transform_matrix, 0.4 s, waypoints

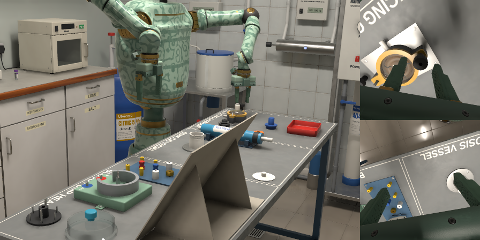R 308 -479 225, 0 0 -100, 0 100 0, 110. L 389 195 93, 0 -1 -100, 67 74 -1, 44. Base. Camera 1318 -1931 601, -50 83 -26, 85 52 3
right matrix: -1.000 0.001 0.000 0.308 0.001 1.000 0.000 -0.479 0.000 0.000 -1.000 0.225; gripper: 0.110
left matrix: -0.743 0.669 -0.005 0.389 0.669 0.743 -0.006 0.195 0.000 -0.008 -1.000 0.093; gripper: 0.044
base: 0.000 0.000 0.000

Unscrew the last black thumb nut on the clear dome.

right matrix: -1.000 0.002 0.000 0.308 0.002 1.000 0.000 -0.479 0.000 0.000 -1.000 0.225
left matrix: -0.726 0.688 -0.004 0.389 0.688 0.726 -0.005 0.194 -0.001 -0.006 -1.000 0.074
